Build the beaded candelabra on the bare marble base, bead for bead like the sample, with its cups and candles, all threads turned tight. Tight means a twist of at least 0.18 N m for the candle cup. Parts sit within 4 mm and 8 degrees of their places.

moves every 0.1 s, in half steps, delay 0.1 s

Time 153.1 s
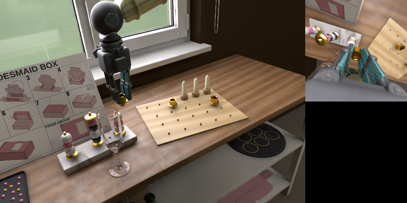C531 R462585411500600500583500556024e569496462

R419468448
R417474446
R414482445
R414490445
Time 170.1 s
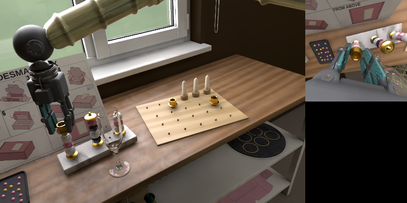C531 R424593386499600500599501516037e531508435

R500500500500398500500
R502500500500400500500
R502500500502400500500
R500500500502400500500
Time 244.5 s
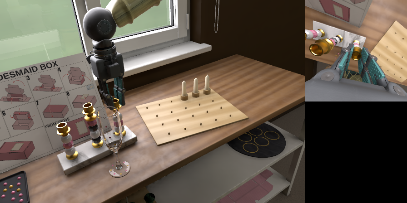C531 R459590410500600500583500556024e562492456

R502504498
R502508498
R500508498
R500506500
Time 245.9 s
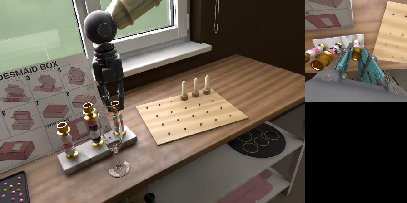C531 R459592410500600500600500509024e561489454

R500502500500608500500e491462475
R500502500500606500500
R500502500500608500500
R500502500500608500500
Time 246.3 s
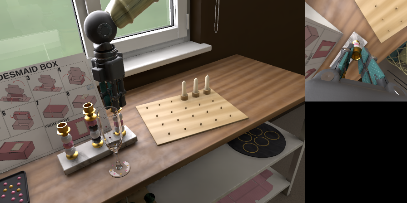C531 R459592410500600500568500426024e559479448

R500502500500606500500
R498502500500608500500e483456461
R498502500500606500500
R498502502500606500500
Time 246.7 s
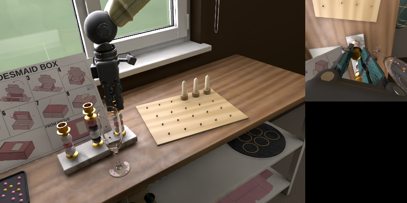C531 R460592410500600500503500400024e557472442

R498500502500606500500
R498500502500606500500e480456445
R498500502502606500500
R498500500502608500500
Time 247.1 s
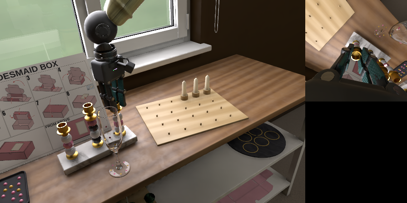C531 R460592410500600500423500436024e552461429

R498500502500606500500
R498500502500606500500e475462432
R498500502502608500500
R498500502502608500500
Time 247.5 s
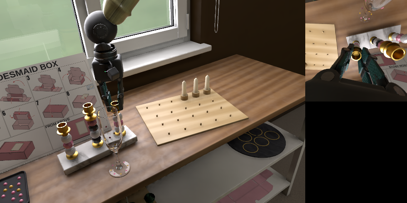C531 R460592410500600499401500512024e547453416

R498498502502602500500
R498498502502566500500
R498498502502524500500
hold
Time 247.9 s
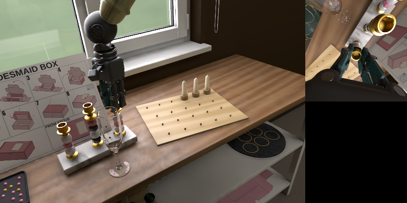C531 R460593409500600499424500565024e544450407

hold
hold
R500500500500500500500
hold
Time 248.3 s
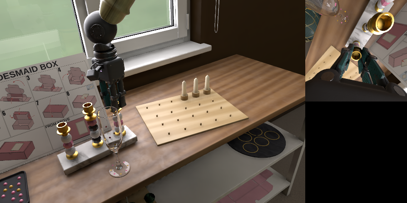C531 R460593410500600499425501566024e544450407

hold
hold
R500500500500500500500
hold
hold
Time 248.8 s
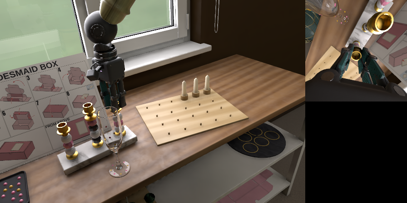C531 R460593409500600499426500567024e544450407

hold
hold
R500500500500498500513
hold
hold
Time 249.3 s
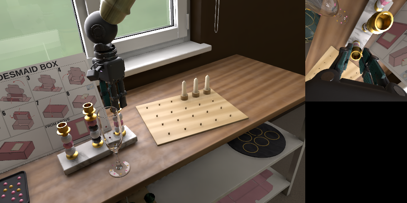C531 R460593410500600499426500567037e544450406

hold
R500500498502474500500
R500500498502430500500
R500500500500404500500
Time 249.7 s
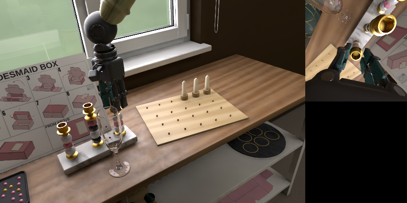C531 R459593409500600500412500547037e545451411

R500500502500396500500e525530568
R500500500500396500500
R500498498500396500500
R500500500500396498500e519538561
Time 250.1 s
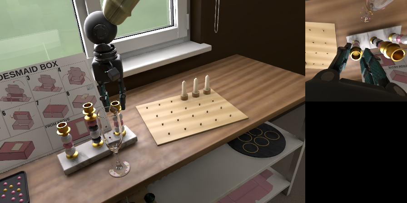C531 R459592409500600500405500470037e551459426

R500502502500396498500
R500502498500394500500
R502502498500394500500e519542549
R502500500498396500500
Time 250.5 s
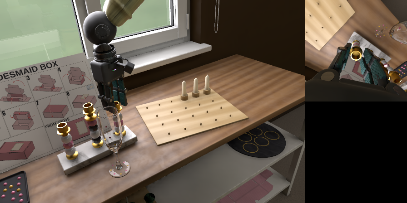C531 R459593410500600500455501411037e554468437

R500500500498396500500
R500502500500396500500e512538534
R500502498500394500500
R500500498500394500500
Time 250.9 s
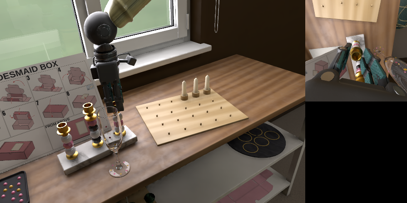C531 R459593410500600500523500403037e557475444

R500500498500396500500
R500500500500396500500
R500500498500394500500
R500500498500396500500e506532519
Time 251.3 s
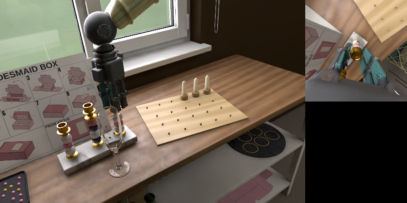C531 R459592410500600500591500458037e560485452

R500500500500396500500
R502502500500394500500
R500500498500394500500
R500500498500396498500
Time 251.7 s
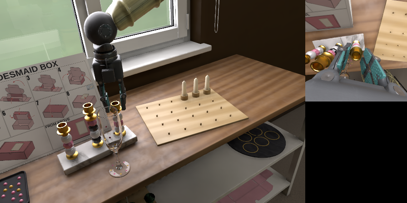C531 R459592410500600500594500535037e562492456

R500500498500396498500
R500502498500396500500
R500500500498394500500
R502500500500394500500
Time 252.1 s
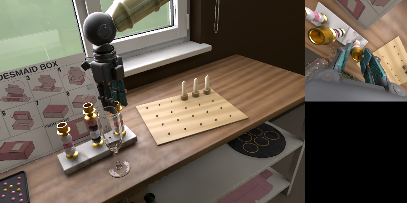C531 R459593409500600500550500587037e562497458

R500500500500396502500
R500500498500420500500
R500500498500462500500
R500500498500490500500
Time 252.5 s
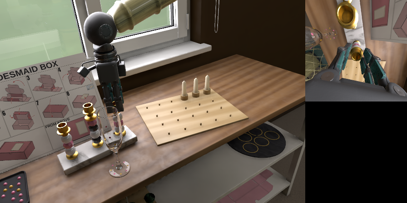C531 R459593410500600500485500599037e563502460

hold
R500500500500502500474
hold
R500498500500500500500
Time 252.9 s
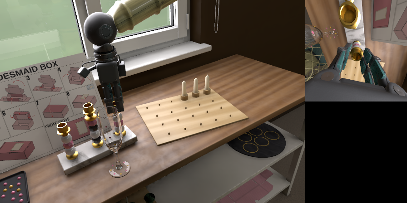C531 R459593410500600500485500599025e563502460

hold
hold
hold
R500498498500524500500
R500498498500566500500
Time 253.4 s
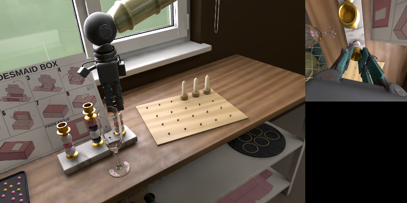C531 R459593410500600500485500599024e563502460

R500498498500596500500
R500498498500604500500
R502498498500604500500
R500498498500604500500e495466485
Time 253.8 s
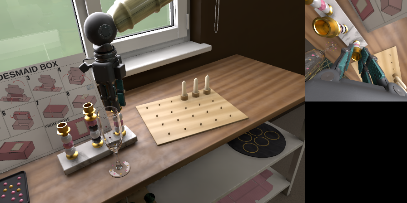C531 R459593410500600500554500584024e562497458

R500498498500606500500
R500498498502606500500
R500498498500604500500
R500498498500604500500
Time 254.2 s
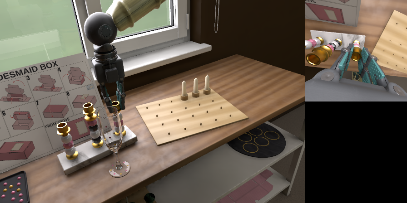C531 R459593410500600500596500529024e561491455

R500498498500604500500
R500498498500604500500
R500498498500604498500
R500498498500606500500
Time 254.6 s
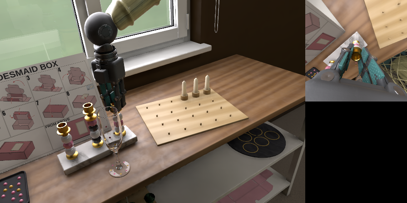C531 R460593410500600500588500453024e560485452

R500498498500606500500e487458470
R500498498500604498500
R500498498500604500500
R498498500500606500500
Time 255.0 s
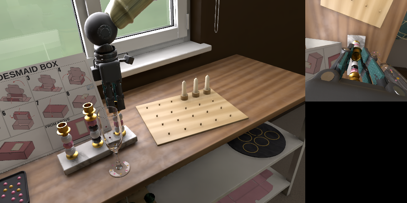C531 R460593410500600500527500404024e558477446

R498496500500606500500e485458458
R498496500500606500500
R498496500500604500500
R498496500500604500500e483456449
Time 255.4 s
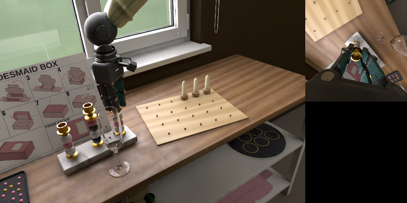C531 R460593410500600500450500413024e555468437

R498496500500604500500
R498496500500606500500
R498496500500604500500
R498496500500604500500e477460431
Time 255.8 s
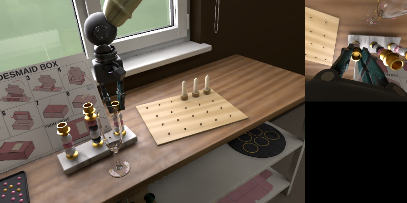C531 R460593409500600500403500475024e550460426

R498496500502604502500
R498494500502604500500
R498494502502582500500
R498494502502538500500
